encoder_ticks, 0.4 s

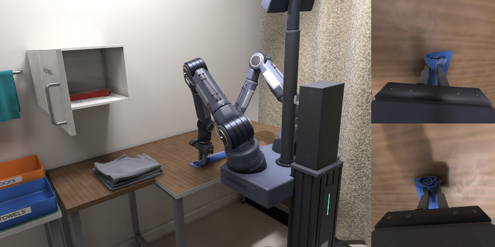R joints -15 51 -6 115 -69 17 -16, 437 -111 25, 19 1 -98, -98 -5 -19, 19. L joints -16 51 -5 117 -74 19 -5, 428 108 26, 19 1 -98, 98 4 19, 19. Torso joints 538. Base. Camera -726 942 665, 81 -52 -28, -55 -83 -6
1876,2629,1981,3358,1264,2247,1865,19,1863,2630,1987,3374,1210,2263,1991,19,538,0,0,2048

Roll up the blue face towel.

1953,2629,2071,3323,1356,2338,1748,17,1936,2630,2072,3340,1318,2344,1858,16,537,0,0,2048
